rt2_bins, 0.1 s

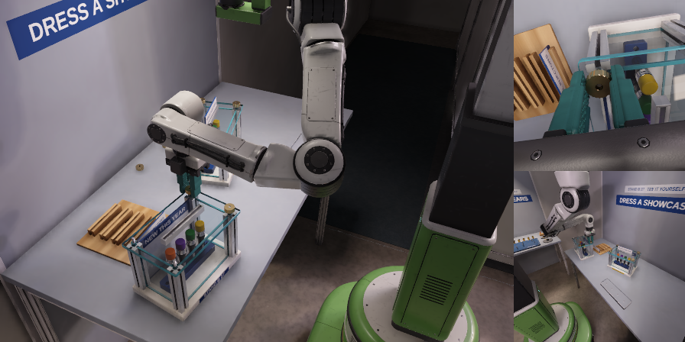R 541 252 184, 1 0 -100, -100 9 -1, 25. Base. Camera 37 965 906, 32 -72 -61, -91 -42 1

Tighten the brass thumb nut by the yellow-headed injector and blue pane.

0 128 128 128 129 128 84 254 128 128 128
